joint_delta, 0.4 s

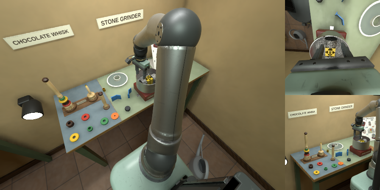R joints 43 23 23 103 -11 56 64, 487 -207 191, 0 0 -100, 99 17 0, 57. Torso joints 494. Camera -5 108 700, 52 -35 -78, -55 -83 0

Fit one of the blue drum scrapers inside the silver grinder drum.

R469539577521439468349472
